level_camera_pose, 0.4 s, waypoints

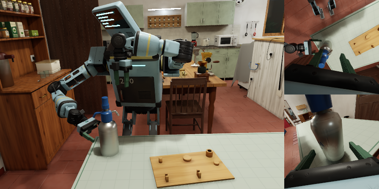R -242 524 925, 81 31 -51, -53 0 -85, 110. L -112 253 949, -1 100 0, 77 1 -64, 56. Base. Camera 610, -1 31 95, 100 4 0
R439631481581531449447500415110 L472563487499600500577501436056 B500500500

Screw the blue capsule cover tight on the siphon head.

R434621484581530450448500415110 L474563489499600500577501436056
